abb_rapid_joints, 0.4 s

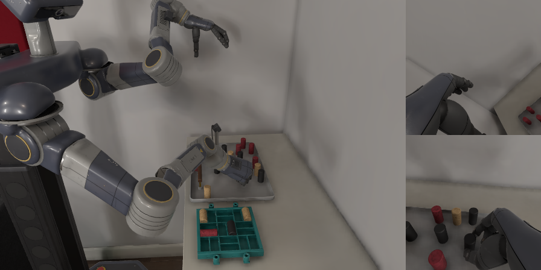R joints 20 68 -95 84 29 -53 107, 581 50 893, 12 52 -85, 97 -23 0, 7, tips 15 32 125, 15 64 125, 7 44 71, -10 40 62, -21 39 56. L joints -27 109 47 98 -60 -110 -67, 490 304 1288, 31 8 -95, -95 12 -30, 96, tips 15 12 123, 21 -106 124, 4 -106 125, -13 -107 122, -28 -104 102. Torso joints 578. Base. Camera 441 -769 1471, 1 89 -45, 100 -2 -2
T_ROB_R: MoveAbsJ [19.8,68.4,-94.7,83.9,28.6,-53.2,106.6], vmax, fine, tool0;
T_ROB_R: g_MoveTo 7.3;
T_ROB_R: Set_thumb [14.8,31.5,124.7];
T_ROB_R: Set_index [15.2,63.8,125.4];
T_ROB_R: Set_middle [6.6,43.9,70.6];
T_ROB_R: Set_ring [-9.6,40.3,62.3];
T_ROB_R: Set_little [-20.8,39.5,56.3];
T_ROB_L: MoveAbsJ [-26.7,109.0,46.9,98.4,-60.4,-110.0,-67.3], vmax, fine, tool0;
T_ROB_L: g_MoveTo 96.0;
T_ROB_L: Set_thumb [15.1,12.0,123.1];
T_ROB_L: Set_index [21.1,-105.7,124.2];
T_ROB_L: Set_middle [4.0,-106.2,125.3];
T_ROB_L: Set_ring [-12.5,-106.9,121.5];
T_ROB_L: Set_little [-28.1,-104.4,102.2];
Set_torso [578.1];
Set_base [0.0,0.0,0.0];

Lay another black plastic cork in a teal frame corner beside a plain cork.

T_ROB_R: MoveAbsJ [19.8,71.8,-93.2,86.0,33.1,-57.5,103.5], vmax, fine, tool0;
T_ROB_R: g_MoveTo 0.0;
T_ROB_R: Set_thumb [15.2,39.9,122.8];
T_ROB_R: Set_index [16.2,55.9,123.4];
T_ROB_R: Set_middle [6.6,43.9,66.6];
T_ROB_R: Set_ring [-9.6,40.3,58.2];
T_ROB_R: Set_little [-20.9,39.8,53.5];
Set_base [-0.1,0.1,0.0];
